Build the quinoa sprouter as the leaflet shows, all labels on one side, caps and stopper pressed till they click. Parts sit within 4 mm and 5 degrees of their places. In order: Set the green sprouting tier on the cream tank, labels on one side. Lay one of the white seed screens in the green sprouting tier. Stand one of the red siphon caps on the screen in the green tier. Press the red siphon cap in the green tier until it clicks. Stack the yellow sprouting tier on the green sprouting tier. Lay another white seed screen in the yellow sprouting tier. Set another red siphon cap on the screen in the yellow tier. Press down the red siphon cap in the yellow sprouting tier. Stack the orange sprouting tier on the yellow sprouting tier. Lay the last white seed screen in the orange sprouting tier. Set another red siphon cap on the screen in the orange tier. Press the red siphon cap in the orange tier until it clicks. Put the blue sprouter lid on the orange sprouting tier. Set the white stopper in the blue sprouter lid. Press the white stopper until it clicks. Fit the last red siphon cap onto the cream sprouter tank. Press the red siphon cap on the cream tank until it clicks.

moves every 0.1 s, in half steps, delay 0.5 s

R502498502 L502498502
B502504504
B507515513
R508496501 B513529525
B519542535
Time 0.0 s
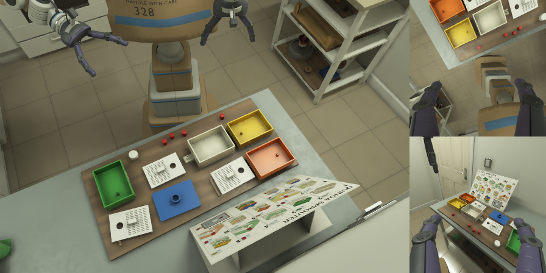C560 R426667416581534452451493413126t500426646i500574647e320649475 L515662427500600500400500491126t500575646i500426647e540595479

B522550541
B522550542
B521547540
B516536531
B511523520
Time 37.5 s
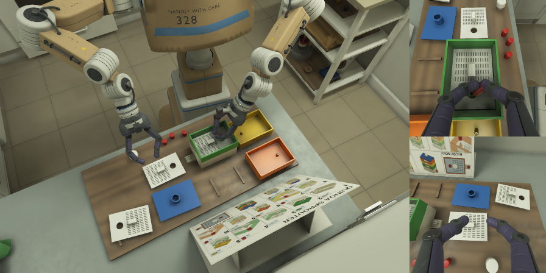C560 R453714356529577443411500454030t500476646i500523646e386640418 L508726383452585479454497589001t500513647i500495645e569643444

L499524506492500499500i500488501
L501522504i500490501
L504518503t500502500i500495501
L504518503
Lt500502500
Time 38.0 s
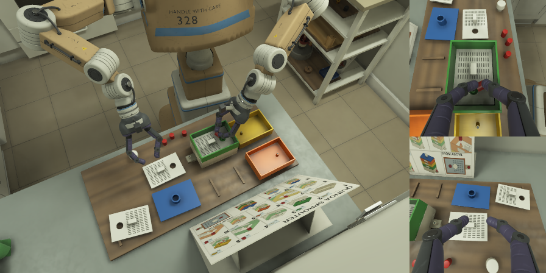C560 R453714356529577443411500454030t500476646i500523646e386640419 L510723383452585479454497589007t500516647i500493645e571640445

Li500499500
L501506506t500503501
Li500505500
Lt500502501i500505500
hold
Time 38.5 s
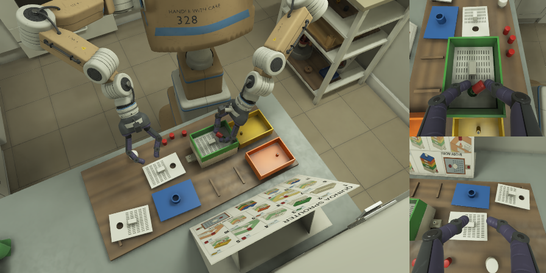C560 R453714356529577443411500454030t500476646i500523646e386640419 L510727383452585476454500589023t500520646i500480646e571643445

Li500505500
Lt500498500i500503499
Lt500492498i500511496
Lt500487495i500518491
Lt500486494i500520490
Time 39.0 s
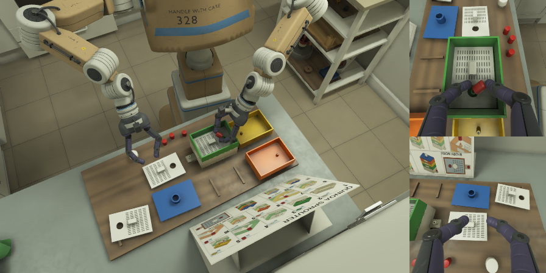C560 R453714356529577443411500454030t500476646i500523646e386640419 L510727383452585476454499589021t500521646i500483647e571643445

Lt500486495i500520491
L503502505
L503500505
hold
hold
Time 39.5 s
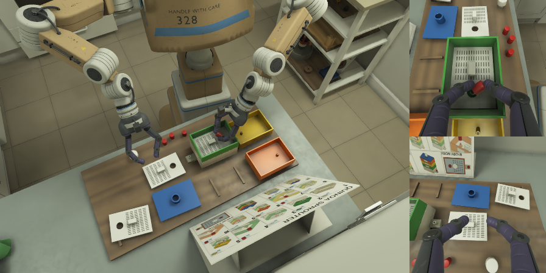C560 R453714356529577443411500454030t500476646i500523646e386640419 L509727383452585476455499589014t500518645i500487645e571643445

L505496505
L505494505
Lt500487495
Lt500488495i500513494
L506500501500498500500
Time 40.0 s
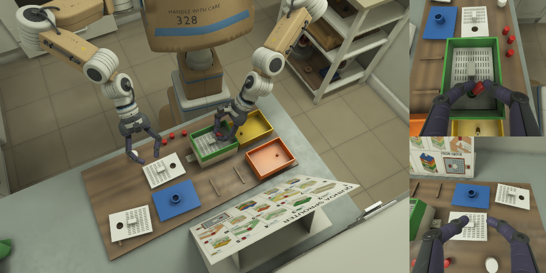C560 R453714356529577443411500454030t500476646i500523646e386640419 L509727383452585476455500589011t500517645i500488645e571643445

hold
L506498503t500488495
L508490503
L508482503
L506474503
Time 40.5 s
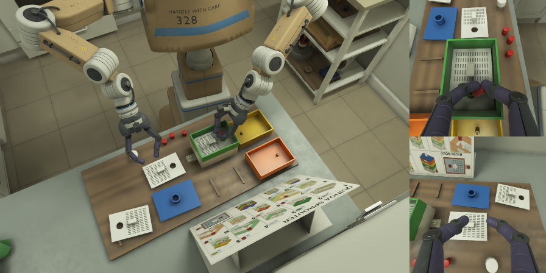C560 R453714356529577443411500454030t500476646i500523646e386640419 L509727384453585476455500589001t500514644i500496643e571642445

L502472502t500489496i500512494
L500480502t500494498i500504498
Lt500503503i500488506
Li500488505
hold
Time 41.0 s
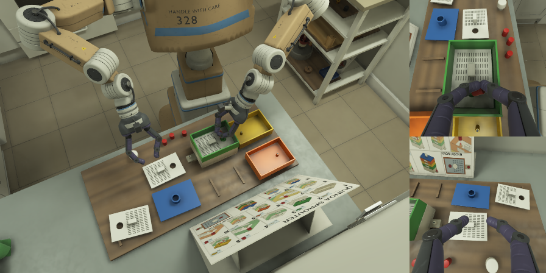C560 R453714356529577443411500454030t500476646i500523646e386640419 L509725384453585476454500589000t500509643i500501641e572641445

L502496502498500500500
L505494497488500496500
L507492491481500495500
L507498495485500496500
L504506501
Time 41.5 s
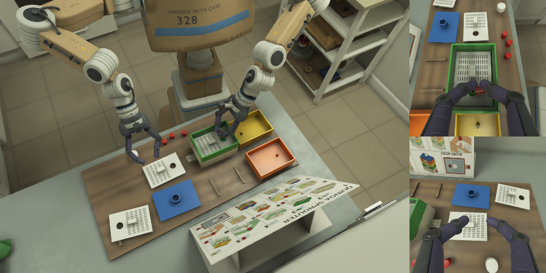C560 R453714356529577443411500454030t500476646i500523646e386640419 L509722383453585476454500589004t500512646i500491646e572639446

L502512502
L502516502
L502516502
L501514504
L501508504
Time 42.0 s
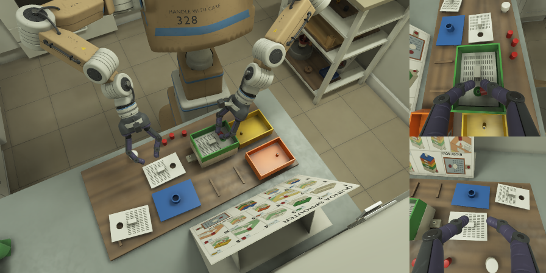C560 R453714356529577443411500454030t500476646i500523646e386640419 L510722382455583468454510588007t500512646i500488646e572637446

hold
hold
Lt500501500
L502494502
L501482504
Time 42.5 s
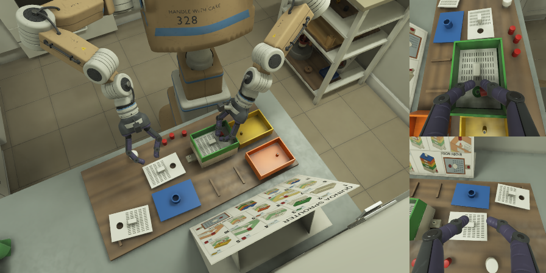C560 R453714356529577443411500454030t500476646i500523646e386640419 L510726382455583468454510588007t500512646i500488646e572640446

L501472504
L502464502
L502470502
L501484504
hold
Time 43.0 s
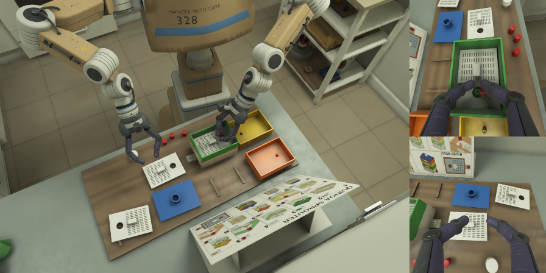C560 R453714356529577443411500454030t500476646i500523646e386640419 L510726381456584468454510588007t500512646i500488646e572640446

L502496502
hold
L500498500
L497500495497500504500
L495504495
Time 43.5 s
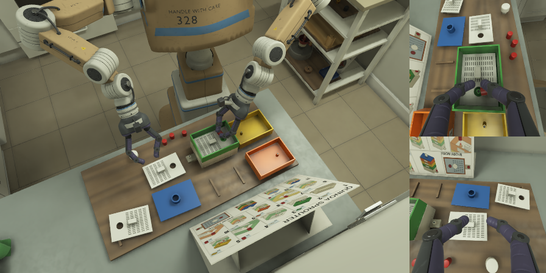C560 R453714356529577443411500454030t500476646i500523646e386640419 L510720382456584468454510588008t500513646i500488646e572636447

L498508498
L500512502500500502500
L501514504
L503514505
L501516504
L502512502
